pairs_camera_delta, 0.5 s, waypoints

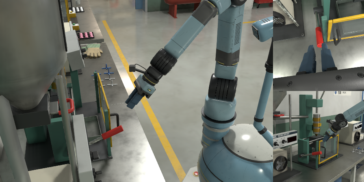R -26 53 1215, -60 75 28, -25 -50 83, 17. Camera 1779, -1 -85 -52

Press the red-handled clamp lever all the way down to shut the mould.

position x=+14 y=-20 z=-9 rotation rx=-0.1 ry=+0.1 rz=+0.1 grip=+67
